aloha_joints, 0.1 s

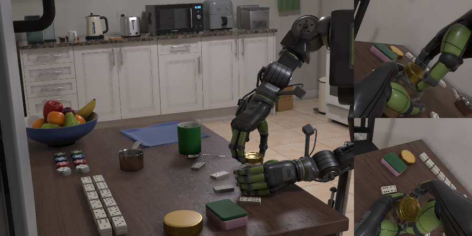R joints 31 27 -24 111 8 -106 52, 507 -257 98, -1 0 -100, 86 -50 -1, 51, tips 16 13 124, 23 80 125, 6 78 125, -10 40 63, -21 39 57. L joints 45 -9 -81 50 82 15 42, 507 -283 48, 1 -98 -19, -99 2 -12, 44, tips 15 -10 126, 21 -74 124, 4 -66 125, -12 -73 122, -28 -78 109. Torso joints 368. Camera 1690 157 507, -86 -46 -24, -46 89 -4
[0.780, -0.154, -1.417, 0.869, 1.429, 0.268, 0.741, 0.46, 0.015, -0.010, 0.126, 0.021, -0.074, 0.124, 0.004, -0.066, 0.125, -0.012, -0.073, 0.122, -0.028, -0.078, 0.109, 0.543, 0.474, -0.417, 1.942, 0.145, -1.848, 0.909, 0.53, 0.016, 0.013, 0.124, 0.023, 0.080, 0.125, 0.006, 0.078, 0.125, -0.010, 0.040, 0.063, -0.021, 0.039, 0.057, 0.368]

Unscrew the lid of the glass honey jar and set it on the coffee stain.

[0.782, -0.155, -1.419, 0.866, 1.428, 0.266, 0.746, 0.31, 0.012, -0.044, 0.122, 0.020, -0.055, 0.120, 0.005, -0.054, 0.120, -0.012, -0.066, 0.120, -0.026, -0.072, 0.109, 0.507, 0.563, -0.372, 1.966, 0.343, -1.683, 0.686, 0.36, 0.018, 0.052, 0.113, 0.021, 0.059, 0.121, 0.006, 0.058, 0.119, -0.010, 0.040, 0.060, -0.020, 0.039, 0.055, 0.368]
